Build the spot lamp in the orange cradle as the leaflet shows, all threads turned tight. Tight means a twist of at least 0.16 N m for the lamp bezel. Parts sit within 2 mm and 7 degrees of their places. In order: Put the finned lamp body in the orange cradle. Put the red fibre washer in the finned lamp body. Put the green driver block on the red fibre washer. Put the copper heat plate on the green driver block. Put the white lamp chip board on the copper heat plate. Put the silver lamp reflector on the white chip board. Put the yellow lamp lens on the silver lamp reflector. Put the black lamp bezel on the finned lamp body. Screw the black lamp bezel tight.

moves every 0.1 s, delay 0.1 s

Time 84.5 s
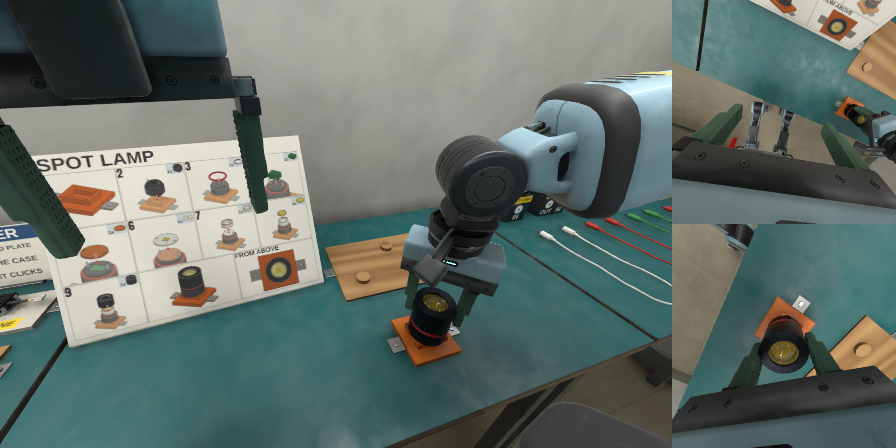C533 R538579313500600500416500554057e611502296 L472525289500600499589500547110e418505246

R500501500500551500500e495488494
R500501500500548500500
R500500500500530500500
hold
hold
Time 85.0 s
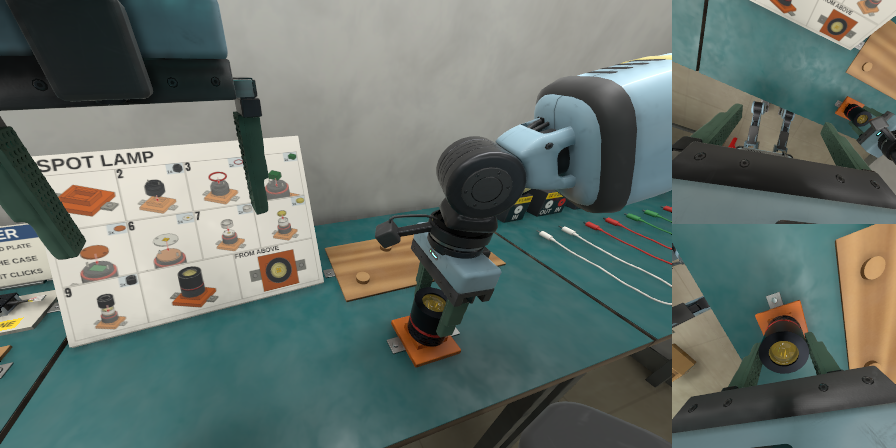C533 R538579313500600500483500599057e607495293 L472526289500600499589500546110e418505246

hold
R500500500500500500511
hold
hold
hold
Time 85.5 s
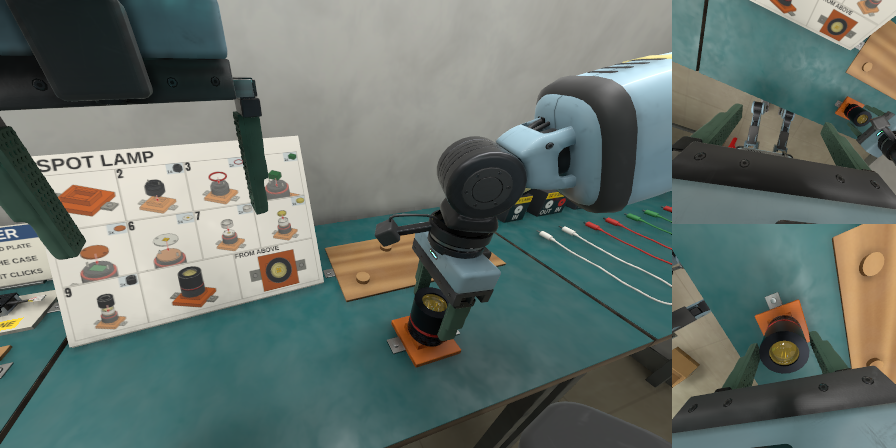C533 R538579313500600500484500599068e607495293 L472525289500600499589500547110e418505246

R500500500500488500500
R500500500500466500500
R500501500501452500500
R500500500501448500500
R500500500500447500500
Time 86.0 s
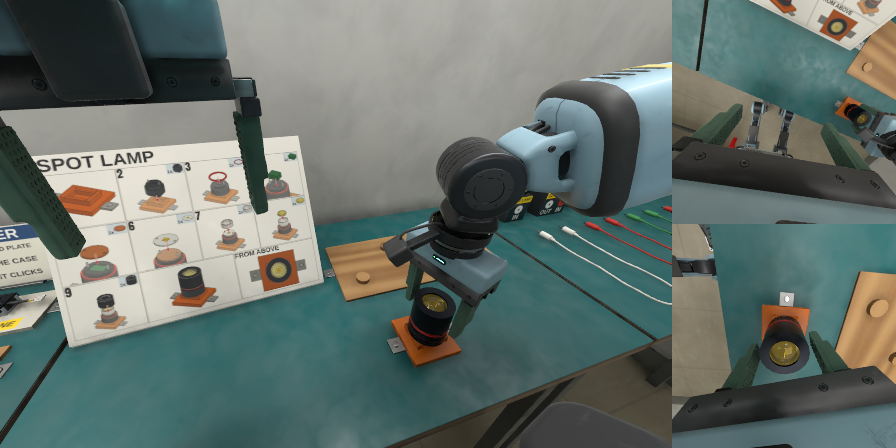C533 R538579313500600500437500577068e609499295 L472525289500600499589500547110e418505246

R500500500500447500500
R500500500500447500500
R500500500500447500500
R500500500500447500500
R500500500501446500500e503513506
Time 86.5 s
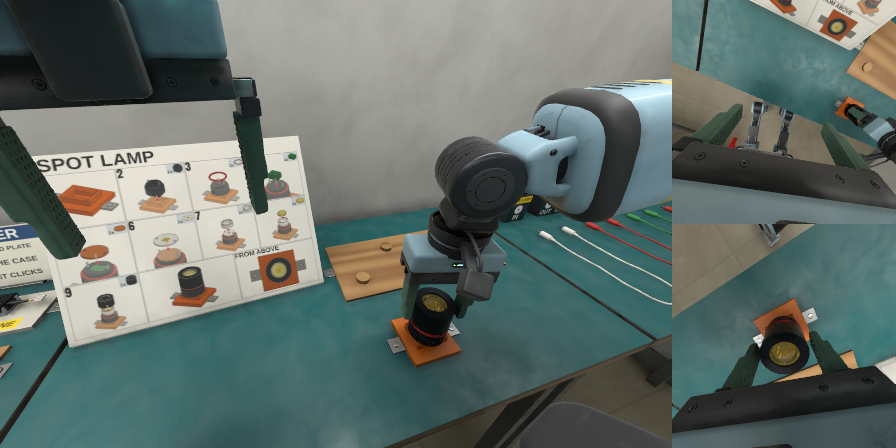C533 R538579313500600500401500488068e612505298 L472525289500600499589500547110e418505246

R500500500501446500500
R500500500500447500500
R500500500500447500500
R500500500500447500500
R500500500500447500500
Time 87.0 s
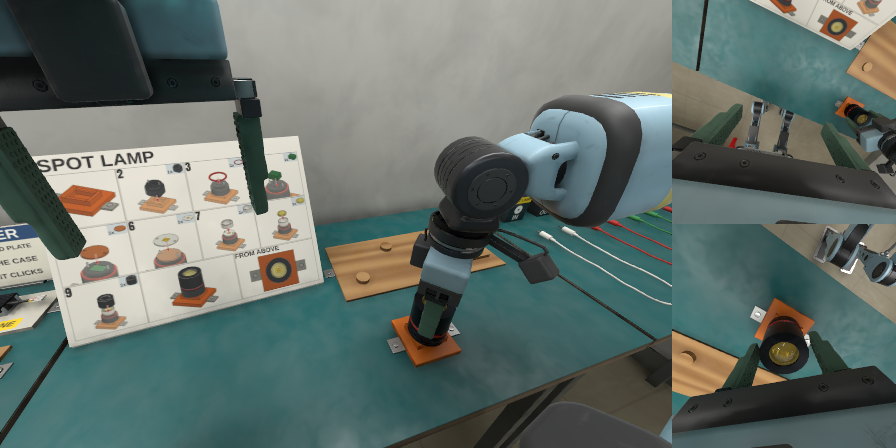C533 R538579313500600500458500409068e614511300 L472526289500600499589500546110e418505246

R500500501501447500500
R500500500501447500500e502510504
R500500499500447500500
R500501500500447500500
R499500501500447500500
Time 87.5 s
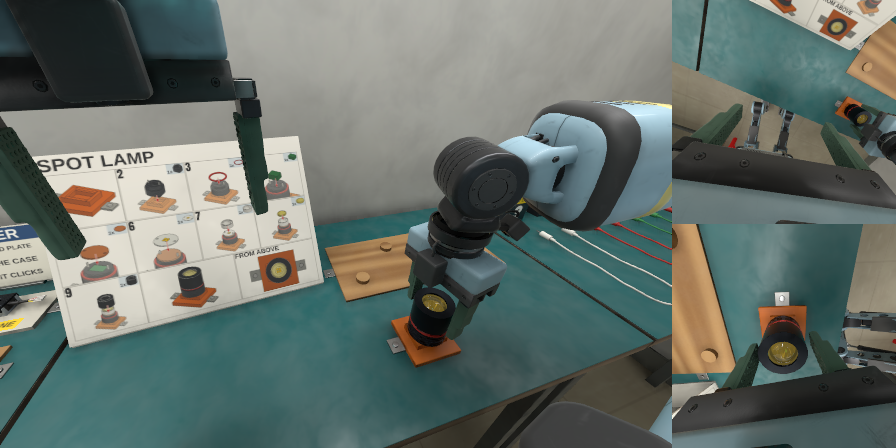C533 R538579313500600500554500416068e614515302 L472526289500600499589500547110e418505246

R500500500500447500500
R500500500501447500500
R500500500501447500500
R500500500500447500500e501508503
R500500500500447500500
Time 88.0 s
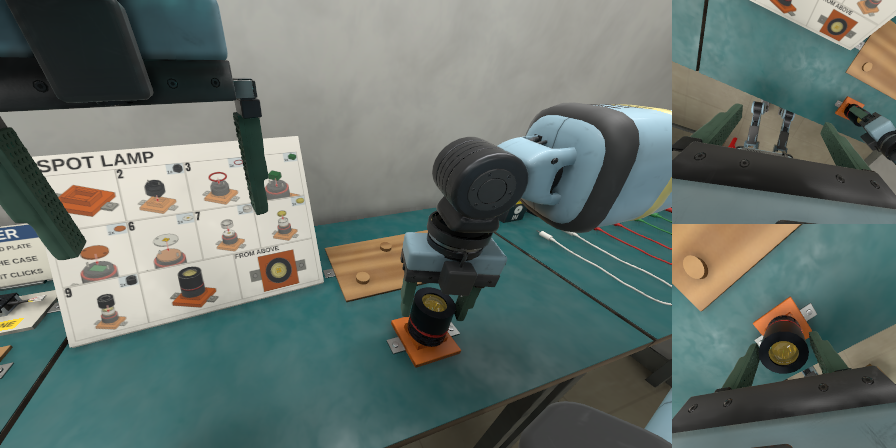C533 R538579313500600500600500500068e614517303 L472526289500600499589500547110e418505246

R500500500500447500500
R500500500500459500500
R500500500500480500500
hold
hold
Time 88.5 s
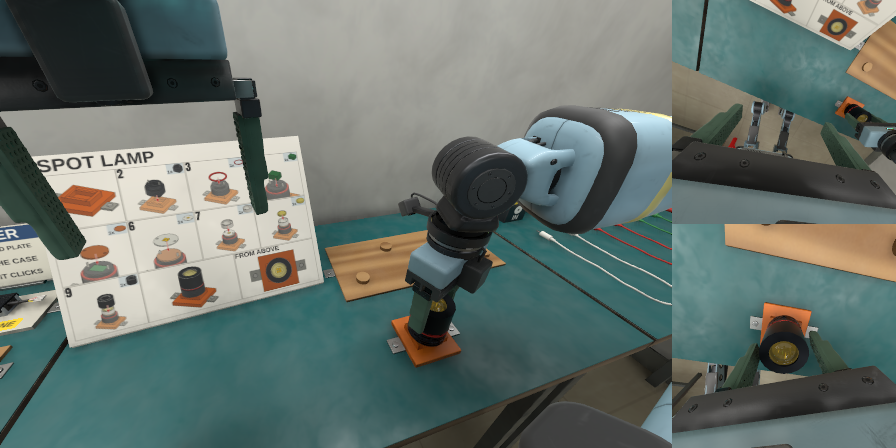C533 R538579313501600500577500563068e615520304 L472526289500600499589500547110e418505246

R500500500500500501484
hold
hold
R500500500500501500492
R500500500500513500500
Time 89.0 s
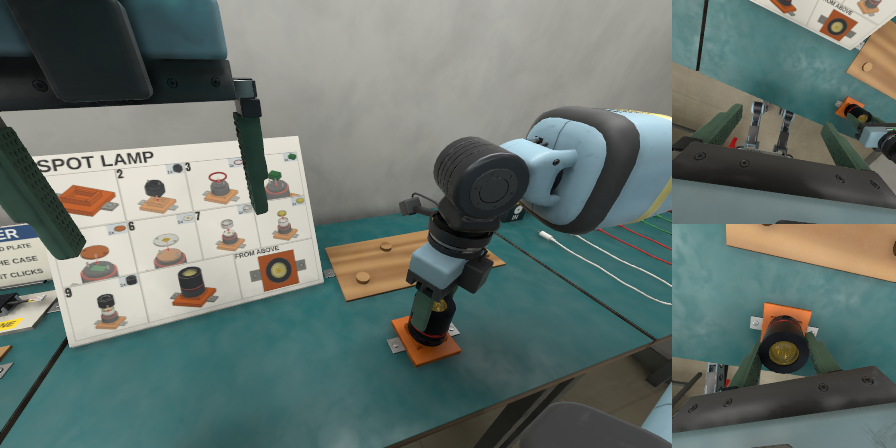C533 R538579313500600500577500563057e615520304 L472526289500600499589500547110e418505246

R500500500500533500500
R500500500500548500500
R500500500499553500500e499497499
R500500500499553500500
R500500500499553500500
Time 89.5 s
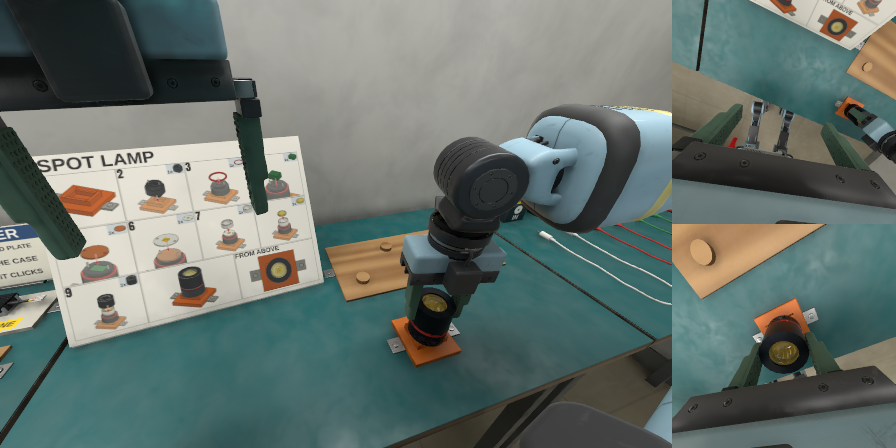C533 R538579313500600500600500495057e615518303 L472526289500600499589500546110e418505246

R500500500500553500500e499497499
R500500499500553499500
R500500500499553500500
R500500500499554500500
R500500500499554500500
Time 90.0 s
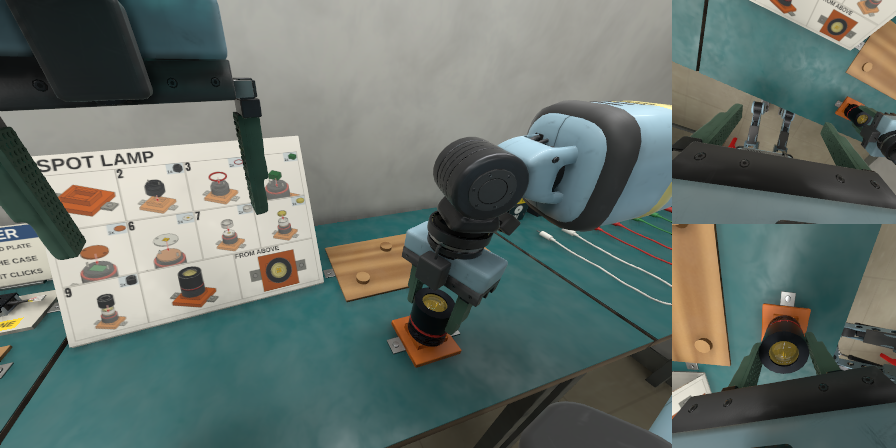C533 R538579313500600500549500413057e614515302 L472526289500600499589500547110e418505246

R500500499499553500500e500496498
R500500499499553500500
R500500499499553500500
R500500499499553500500
R500500499499554500500
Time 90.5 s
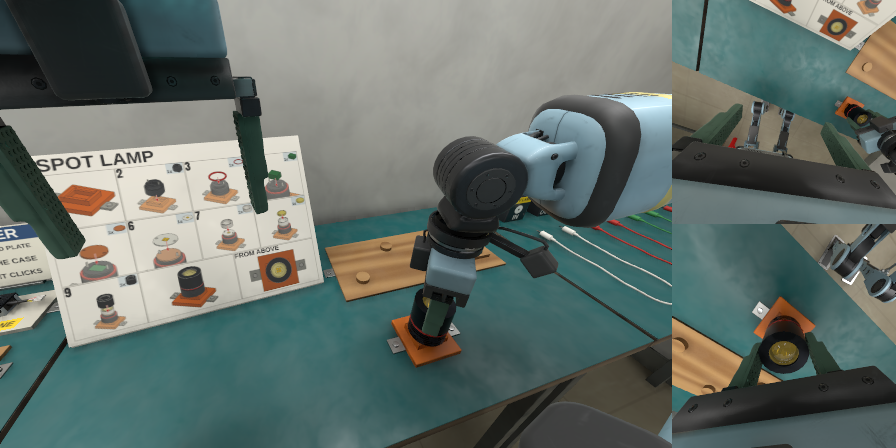C533 R538579313500600500453500412057e613511301 L472525289500600499589500547110e418505246

R500500499499554500500e499494498
R500500499500553501500
R500500499500553501500
R500501500499553500500
R500501500499553500500
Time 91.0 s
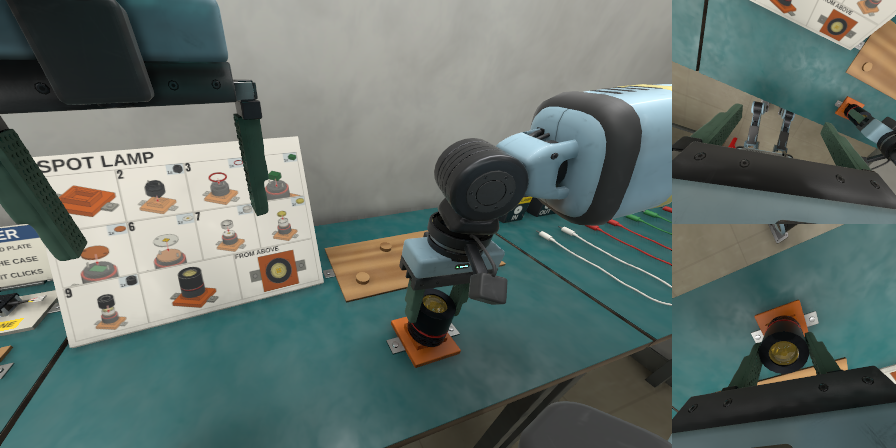C533 R538580313500600501400500493057e612507299 L472526289500600499589500546110e418505246

R500501500499553500500e497491495
R500501500500553501500
R500501500500554500500
R500501500500554500500
R500501500500553500500e494487494
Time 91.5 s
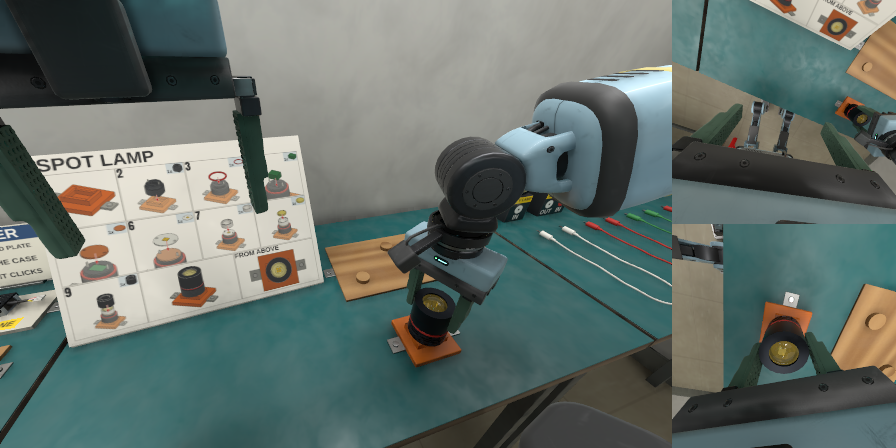C533 R538579313500600500441500581057e610500296 L472525289500600499589500547110e418505246

R500501500500541500500
R500500500500520500500
hold
hold
R500500500500500500511
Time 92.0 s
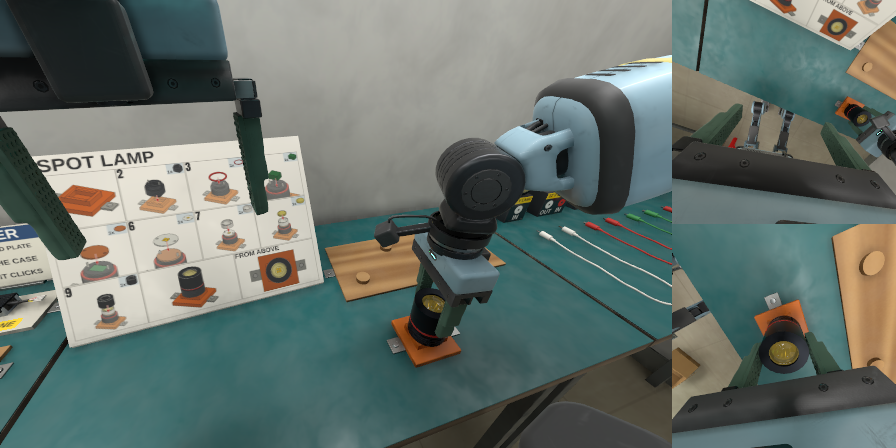C533 R538579313500600500485500599057e607496293 L472526289500600499589500546110e418505246

hold
hold
hold
R500500500500496500500
R500500500500477500500
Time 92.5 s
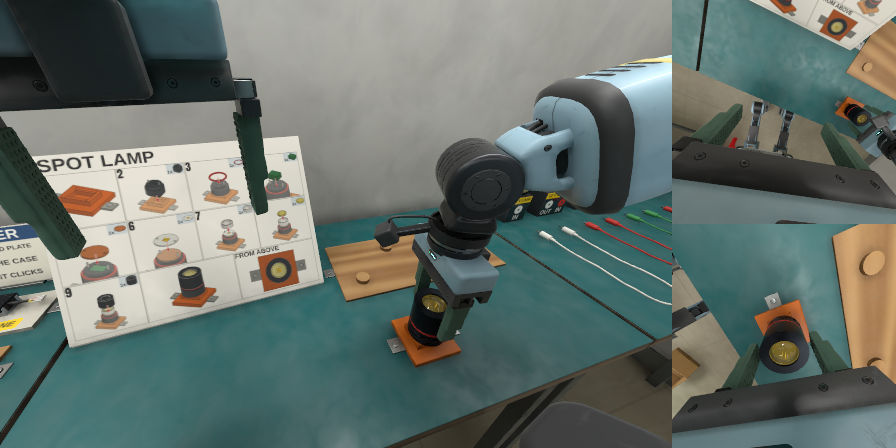C533 R538579313500600500485500599068e607496294 L472526289500600499589500547110e418505246

R500500500500457500500
R500500500500448500500
R500500500501446500500
R500500500501446501500
R500500500500446500500
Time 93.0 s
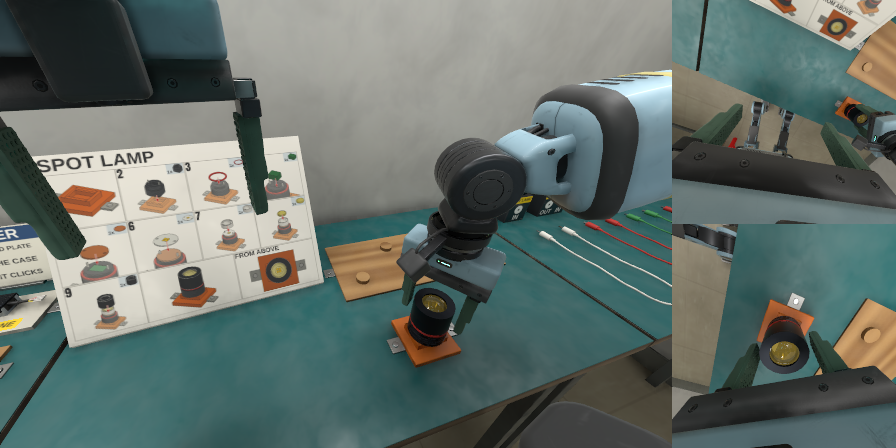C533 R538579313500600500416500554068e610502296 L472526289500600499589500547110e418505246

R500500500500447500500
R500500500500447500500
R500500500500446500500e503513506
R500500500500446500500
R500501500501446500500
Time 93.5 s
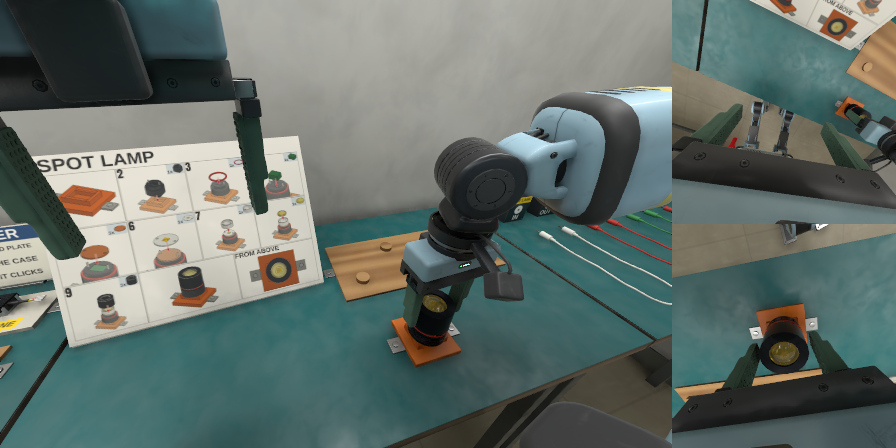C533 R538579313500600500410500457068e613508299 L472526289500600499589500547110e418505246

R500500500501446500500
R500500500500447500500
R500500500500447500500
R500500500501446500500
R500500500501446500500e502510504
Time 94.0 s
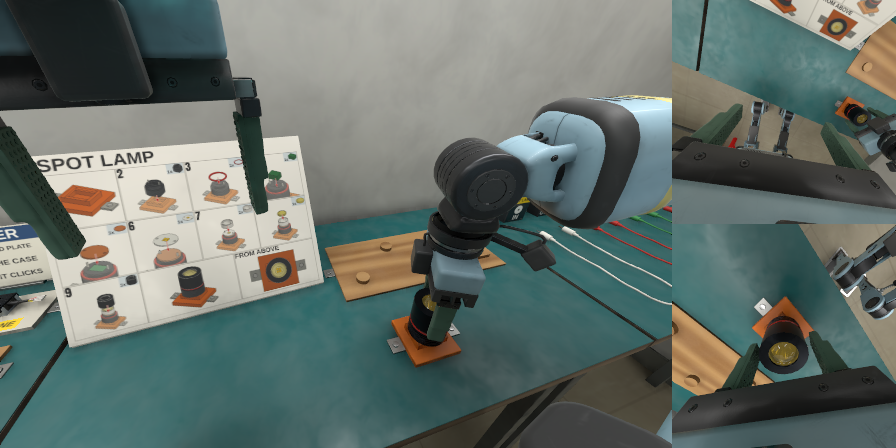C533 R538579313500600500489500401068e614512301 L472526289500600499589500547110e418505246

R500500500500446500500
R500500500500450500500
R500500500500469500500
hold
hold
